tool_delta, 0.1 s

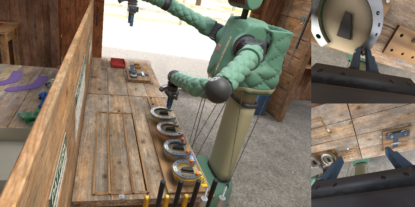R -135 294 1809, 0 100 0, -20 0 98, 110. L 199 729 1456, 0 100 0, -29 0 96, 14. Base. Camera 1664, 7 44 89, 99 -15 0

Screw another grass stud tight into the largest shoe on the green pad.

R500500500 L500499500500500557496 B500500500
